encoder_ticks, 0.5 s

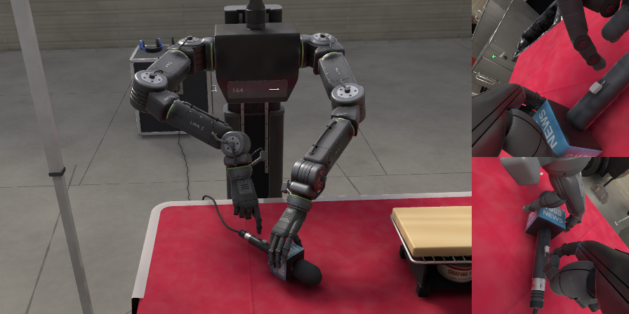R joints 88 25 -109 88 64 -54 61, 571 -52 81, -17 -4 -98, 95 25 -18, 0, tips 28 65 79, 24 92 102, 4 33 54, -8 32 49, -18 31 46. L joints 77 11 -101 46 88 -34 -15, 687 34 51, 13 12 -98, -66 75 0, 81, tips 13 10 103, 18 -89 104, 3 -90 105, -11 -90 102, -24 -88 86. Torso joints 678. Camera 1722 -98 828, -90 1 -44, 3 100 -2
3046,2328,812,3045,2773,1429,2739,0,28,65,79,24,92,102,4,33,54,-8,32,49,-18,31,46,2926,2168,904,2575,3051,1664,1883,81,13,10,103,18,-89,104,3,-90,105,-11,-90,102,-24,-88,86,678

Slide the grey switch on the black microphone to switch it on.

3049,2319,790,3034,2775,1448,2746,0,28,66,79,24,93,102,4,34,54,-8,32,49,-18,31,46,2932,2172,900,2583,3051,1662,1890,65,13,-4,105,18,-77,105,3,-79,105,-10,-76,102,-23,-78,91,674
